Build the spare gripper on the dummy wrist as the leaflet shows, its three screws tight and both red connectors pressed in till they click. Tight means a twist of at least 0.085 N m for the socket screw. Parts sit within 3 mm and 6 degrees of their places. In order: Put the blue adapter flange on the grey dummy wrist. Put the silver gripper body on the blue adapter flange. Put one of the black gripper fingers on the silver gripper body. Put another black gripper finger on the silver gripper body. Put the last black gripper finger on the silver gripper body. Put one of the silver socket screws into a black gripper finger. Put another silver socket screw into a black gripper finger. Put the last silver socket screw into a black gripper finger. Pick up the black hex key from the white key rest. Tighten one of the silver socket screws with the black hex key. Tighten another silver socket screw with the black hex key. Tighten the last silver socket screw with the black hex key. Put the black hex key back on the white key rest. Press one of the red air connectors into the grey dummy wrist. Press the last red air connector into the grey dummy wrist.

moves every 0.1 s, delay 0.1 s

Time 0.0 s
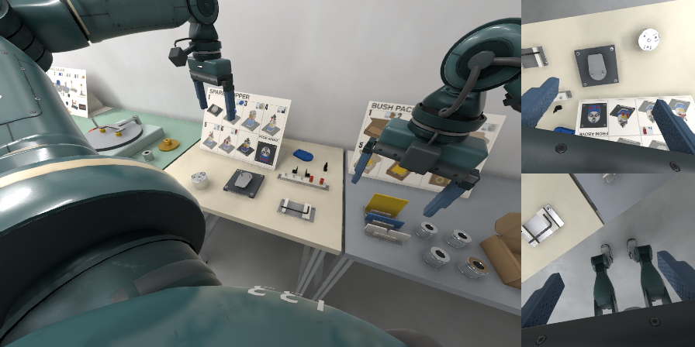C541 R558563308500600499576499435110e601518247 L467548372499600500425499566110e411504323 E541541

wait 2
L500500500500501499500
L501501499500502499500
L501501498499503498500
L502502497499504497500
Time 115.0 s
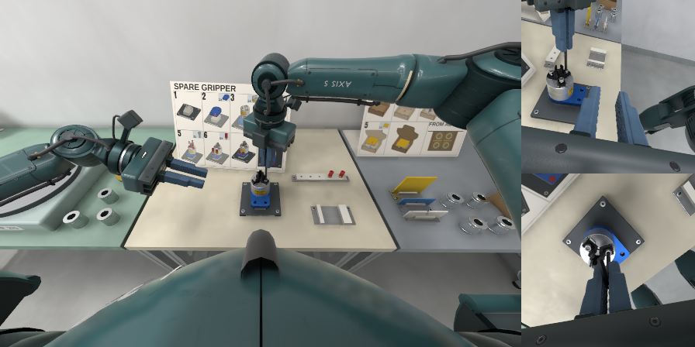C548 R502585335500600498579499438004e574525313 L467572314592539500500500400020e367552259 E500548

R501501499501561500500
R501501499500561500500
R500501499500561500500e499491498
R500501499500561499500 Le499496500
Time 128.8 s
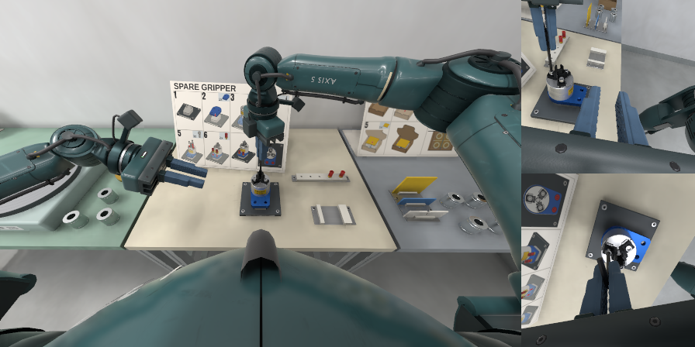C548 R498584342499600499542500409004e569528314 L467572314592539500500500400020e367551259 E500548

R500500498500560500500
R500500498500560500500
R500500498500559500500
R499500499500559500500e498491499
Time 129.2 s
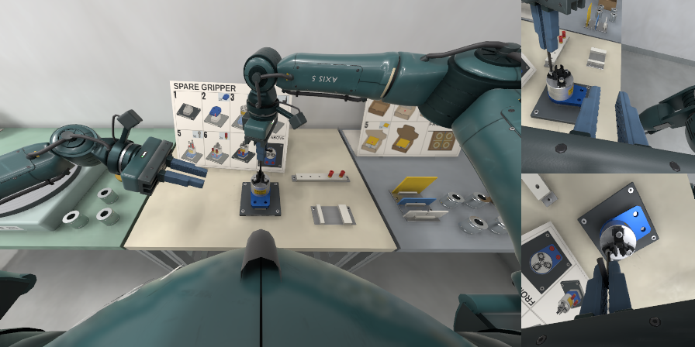C548 R498584341499600500458500409004e569526314 L467572314592539500500500400020e367551259 E500548

R499500499500559500500
R499500499500560500500
R499500499500560500500
R498500500500560500500
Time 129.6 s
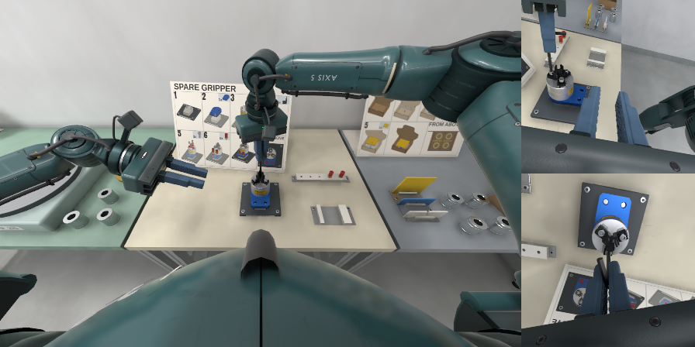C548 R498584341500600501404500472004e568523313 L467572314592539500500500400020e367551259 E500548

R498500500500559499500
R498500500500559500500
R499500500500559500500e496490498
R499500501500560500500
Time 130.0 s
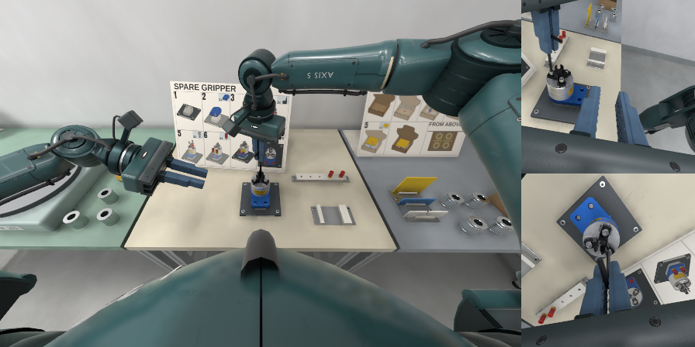C548 R497584341501600501416501554004e566520313 L467572314592539500500500400020e367551259 E500548

R499500501500560500500
R499500501500560500500
R500500501500555500500
R500500501500536500500
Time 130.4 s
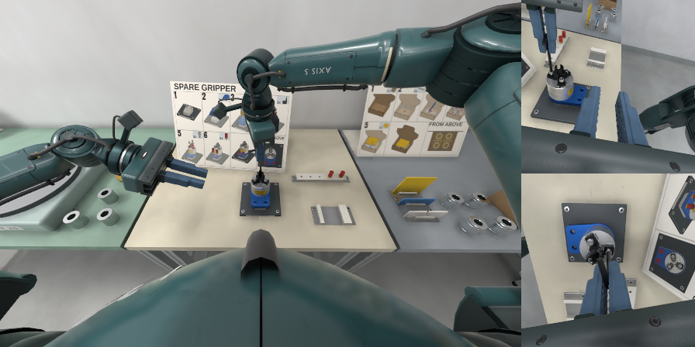C548 R497584341502600500476500597004e565517312 L467572314592539500500500400020e367551259 E500548

hold
hold
R500500500499500500500
hold
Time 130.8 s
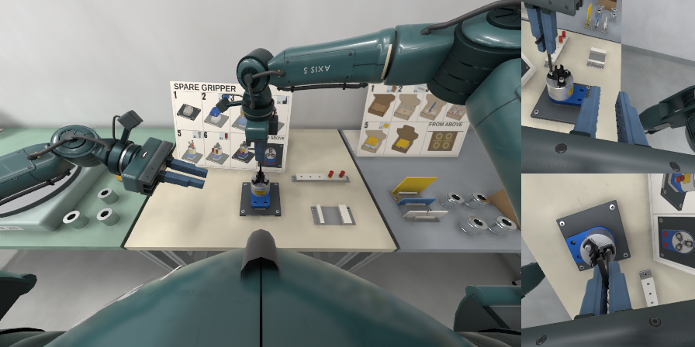C548 R497584342502600500507500600004e564515312 L467572314592539500500500400020e367551259 E500548

R500500499500500500500
hold
hold
R500500500
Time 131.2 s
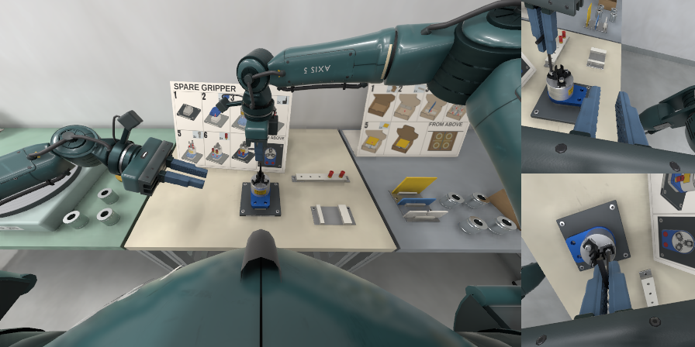C548 R497584342502600500507500600004e564515312 L467572314592539500500500400020e367551259 E500548

hold
R500499500500499500500
R500498500500496500500
R500496500500494500500
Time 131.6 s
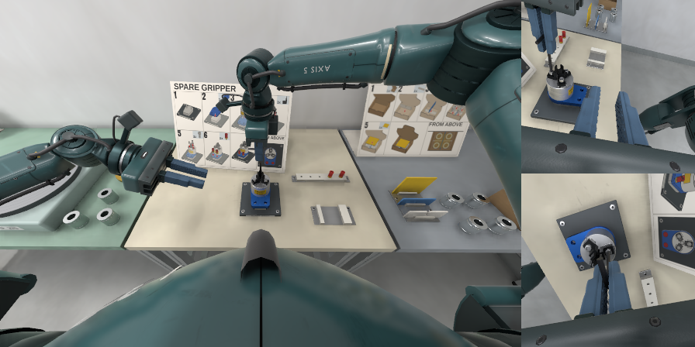C548 R497584342502600500506500600004e564516312 L467572314592539500500500400020e367551259 E500548

R500495500500494500500
R500496500500483500500
R500499500500462500500
R501500499500446500500
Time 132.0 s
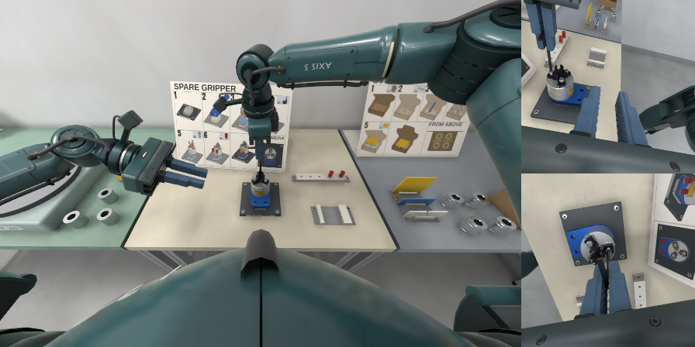C548 R497583342502600500486500599004e564515312 L467572314592539500500500400020e367551259 E500548

R501500498500440500500
R501500499500439500500
R501500499500439500500
R502500500500440500500
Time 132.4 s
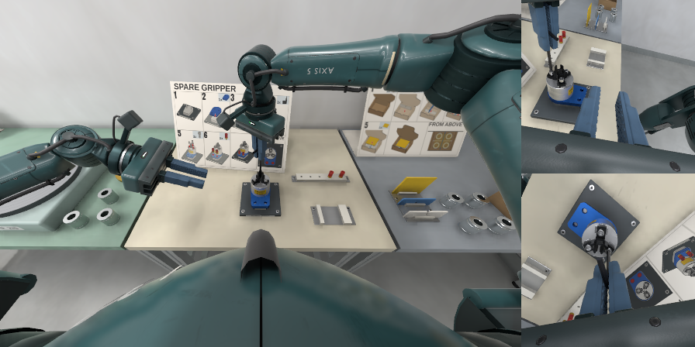C548 R497583341501600501416501554004e566519313 L467572314592539500500500400020e367551259 E500548

R502500499500439500500
R501500500500439500500
R501500500500439500500e503504500
R501501501500439500500
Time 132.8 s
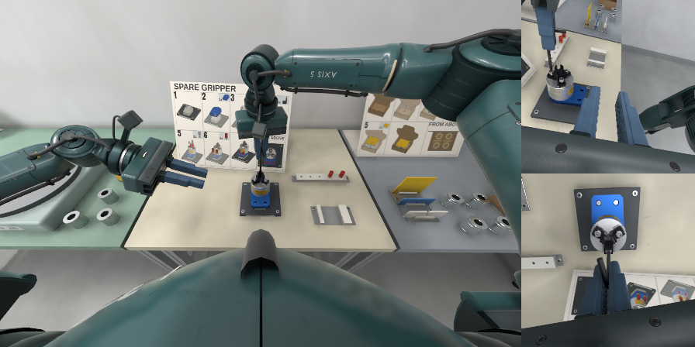C548 R498583341500600501405500469004e568522314 L467572314592539500500500400020e367551259 E500548

R502500501500439500500
R502500502500439500500
R501500502500439500500
R500500501500439500500
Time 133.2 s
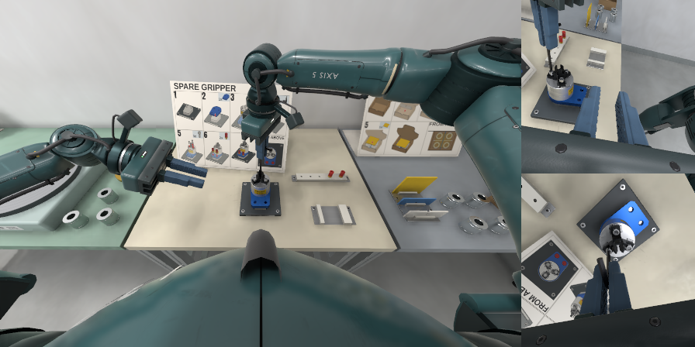C548 R498582341500600500453500412004e569524314 L467572314592539500500500400020e367551259 E500548

R500500501500439500500
R500500502500439500500
R499500502500439500500
R499500501500439500500e497502501
